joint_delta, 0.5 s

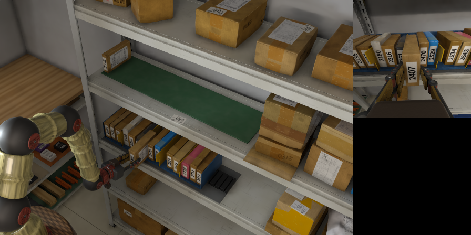R joints -15 34 74 66 14 -65 -1, 688 113 77, 94 3 -35, 3 -100 0, 39. Torso joints 393. Base. Camera -233 -797 1483, 61 43 -67, 58 -81 0

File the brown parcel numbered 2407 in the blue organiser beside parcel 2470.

R506530478468500524493515 B500500500
